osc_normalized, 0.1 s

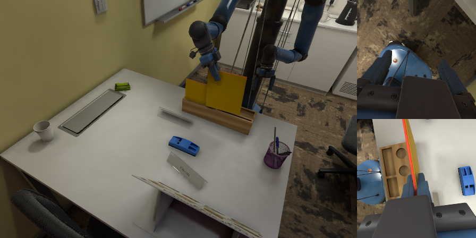R 719 -34 609, -2 53 -85, 100 3 -1, 9. L 322 135 380, 22 14 -97, 54 -84 0, 94. Base. Camera 1559 229 1144, -64 -35 -68, -51 86 3

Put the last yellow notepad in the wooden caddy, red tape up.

[-0.035, 0.084, -0.011, 0.000, 0.000, 0.000, 1.00, 0.000, 0.000, 0.000, 0.000, 0.000, 0.000, -1.00, 0.000, 0.000, 0.000]
